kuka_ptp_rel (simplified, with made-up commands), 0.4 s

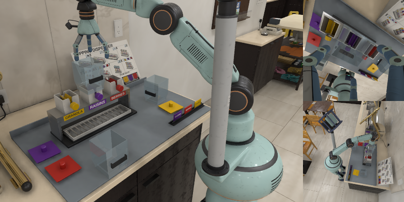R joints -23 38 40 -2 96 112, 564 236 361, 0 0 -100, 1 -100 0, 126, tips 0 -71 147, 62 35 147, -62 36 147. Torso joints 310. Base. Camera -339 790 698, 61 -63 -49, -72 -70 1

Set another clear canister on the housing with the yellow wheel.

PTP_REL {A1 -0.03, A2 -1.50, A3 1.88, A4 0.00, A5 -0.40, A6 0.04}
